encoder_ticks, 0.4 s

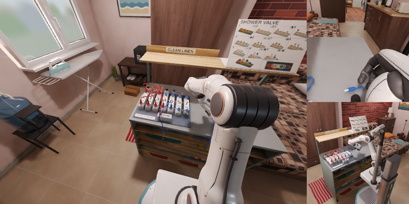R joints -6 23 100 -72 85 132, 646 -123 960, 38 -23 -90, -50 -86 1, 16, tips 24 40 154, 25 93 156, 9 62 105, -14 57 94, -30 55 85. Torso joints 470. Base. Head 14 43. Camera 23 176 1541, 71 17 -69, 23 -97 0
1975,2307,3180,1229,3016,3552,16,24,40,154,25,93,156,9,62,105,-14,57,94,-30,55,85,470,0,0,2048,2202,2542

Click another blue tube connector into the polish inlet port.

1988,2298,3202,1232,2977,3538,15,24,42,154,25,91,156,9,62,105,-14,57,94,-30,55,85,470,0,0,2048,2202,2542
